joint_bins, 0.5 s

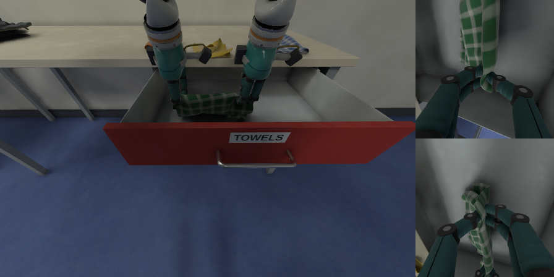R joints 122 43 -124 104 -112 43 99, 531 -99 751, 33 1 -94, -94 0 -33, 0, tips 0 -11 147, 12 7 148, -12 6 148. L joints 98 46 -89 102 -121 69 -93, 533 76 750, 33 1 -94, -94 -1 -33, 0, tips 0 10 146, 12 -5 147, -12 -8 146. Torso joints 413. Base. Head 0 46. Camera 181 0 944, 70 0 -72, 0 -100 0

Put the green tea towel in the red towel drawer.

145 131 133 124 142 133 116 0 128 128 128 128 128 128 128 128 128 142 139 135 130 135 134 118 0 128 128 128 128 128 128 128 128 128 129 128 128 128 128 128
